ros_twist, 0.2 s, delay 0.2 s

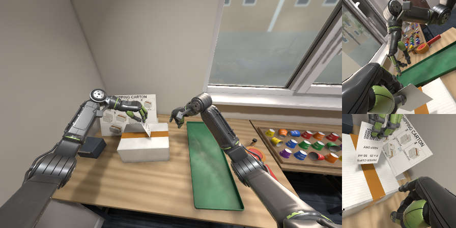R 561 -89 230, 3 2 -100, 80 59 3, 25, tips 15 37 125, 21 102 125, 4 51 126, -12 51 122, -27 53 109. L 570 98 271, 2 -37 -93, -6 93 -37, 0, tips 16 -42 123, 22 -52 125, 4 -54 125, -12 -50 120, -27 -50 110. Base. Head -5 38. Camera 106 -16 664, 79 -6 -61, -8 -100 -1

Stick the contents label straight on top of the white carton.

right_twist: {linear: {x: 0.001, y: 0.005, z: 0.000}, angular: {x: -0.01, y: 0.00, z: 0.00}}
right_gripper: {position: 0.011}
right_thumb: {thumb_x: 0.003, thumb_y: 0.042, thumb_z: -0.022}
right_index: {index_x: 0.000, index_y: -0.032, index_z: 0.006}
right_middle: {middle_x: 0.000, middle_y: -0.014, middle_z: -0.010}
right_ring: {ring_x: -0.003, ring_y: 0.081, ring_z: 0.000}
right_little: {little_x: -0.002, little_y: 0.076, little_z: 0.003}
left_twist: {linear: {x: 0.002, y: 0.005, z: -0.001}, angular: {x: -0.01, y: 0.01, z: 0.00}}
left_gripper: {position: 0.000}
left_thumb: {thumb_x: 0.000, thumb_y: 0.000, thumb_z: 0.000}
left_index: {index_x: 0.000, index_y: 0.000, index_z: 0.000}
left_middle: {middle_x: 0.000, middle_y: 0.000, middle_z: 0.000}
left_ring: {ring_x: 0.000, ring_y: 0.000, ring_z: 0.000}
left_little: {little_x: 0.000, little_y: 0.000, little_z: 0.000}
cmd_vel: {linear: {x: 0.117, y: 0.207}, angular: {z: -0.16}}
head: {pan: 0.00, tilt: 0.00}
